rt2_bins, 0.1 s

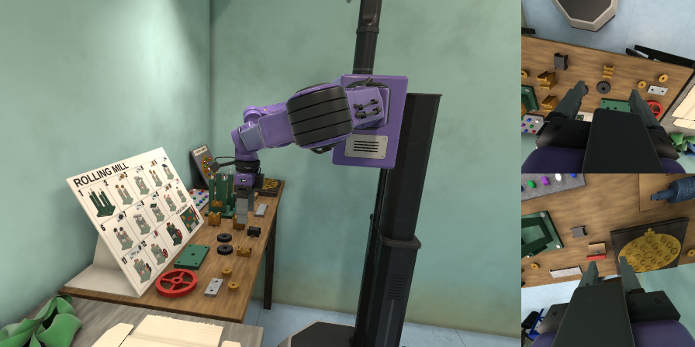R 439 -290 151, 1 1 -100, -1 -100 -1, 41. L 356 230 131, 0 0 -100, 2 100 0, 83. Base. Camera 214 1000 452, 13 -96 -25, -99 -15 4

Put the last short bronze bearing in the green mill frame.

0 128 128 128 128 128 128 144 128 128 113 128 128 128 140 128 128 128
